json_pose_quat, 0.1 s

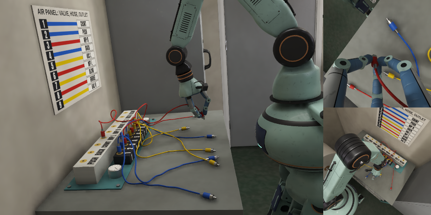R 313 -109 928, -26 -7 -96, 93 23 -27, 7, tips 0 -18 146, 7 4 145, -6 4 145. Base. Camera 253 1000 1271, 18 -95 -26, -98 -16 -11
{"arm": {"position": [0.313, -0.109, 0.928], "rotation": [0.084, -0.609, -0.781, 0.109], "gripper": 0.007, "thumb": [0.000, -0.018, 0.146], "index": [0.007, 0.004, 0.145], "middle": [-0.006, 0.004, 0.145]}, "base": [0.000, 0.000, 0.000]}

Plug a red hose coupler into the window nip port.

{"arm": {"position": [0.333, -0.096, 0.966], "rotation": [0.076, -0.661, -0.741, 0.088], "gripper": 0.000, "thumb": [0.000, -0.002, 0.139], "index": [-0.008, -0.006, 0.135], "middle": [0.009, -0.008, 0.134]}}
